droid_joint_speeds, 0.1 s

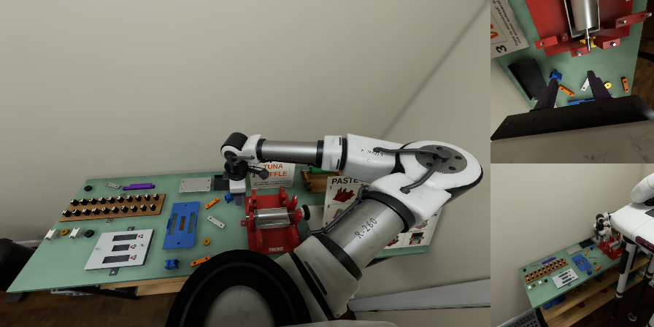R joints 69 107 -93 136 -79 76 155, 574 -5 144, -1 1 -100, -100 0 1, 56. Torso joints 665. Base. Camera 249 -6 656, 68 -5 -73, -8 -100 0

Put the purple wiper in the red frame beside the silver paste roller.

[-0.87, -0.05, -0.16, -0.36, -0.06, -0.03, 0.49, 0.49, 0.014, 0.000, 0.000, 0.00]
